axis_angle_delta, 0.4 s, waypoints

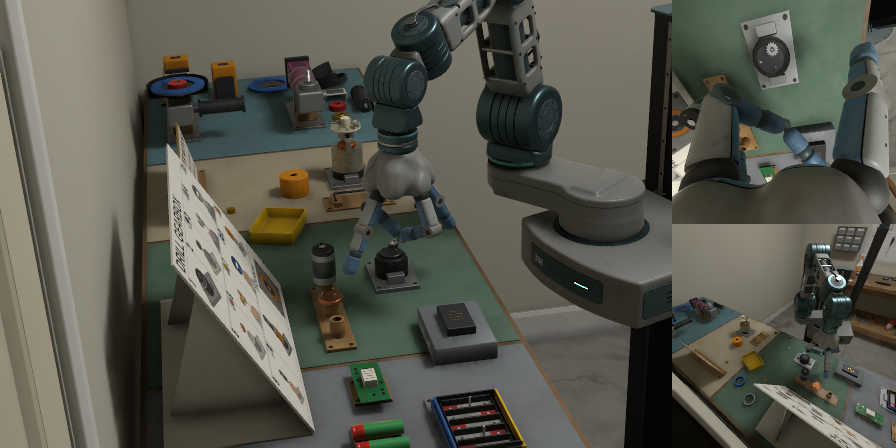R 429 -28 90, 1 0 -100, -25 97 0, 4, tips 0 -11 128, 107 0 151, 0 12 128, -107 0 152. Base. Camera 1201 1320 838, -40 -82 -41, -88 46 -6

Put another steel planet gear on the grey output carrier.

position: -0.4 -4.2 3.6; rotation: -0.02 0.02 -1.00 17.2; gripper: 0.0; thumb: 0.0 0.1 -0.2; index: -0.2 0.0 0.1; middle: 0.0 -0.4 -0.3; ring: 0.2 0.0 0.0
